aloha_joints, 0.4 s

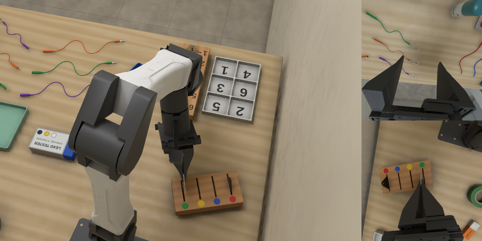R joints -8 11 113 81 107 -33, 227 -395 83, -43 -23 -87, -48 88 1, 1. L joints 0 25 76 79 89 0, 397 296 113, -1 -2 -100, 0 100 -2, 75. Camera -87 -493 890, 47 16 -87, 32 -95 0
[0.000, 0.432, 1.331, 1.386, 1.546, -0.004, 1.00, -0.134, 0.197, 1.967, 1.408, 1.863, -0.572, 0.01]

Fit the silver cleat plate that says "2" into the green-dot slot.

[0.000, 0.432, 1.331, 1.386, 1.546, -0.004, 1.00, -0.157, 0.187, 2.023, 1.367, 1.862, -0.564, 0.00]
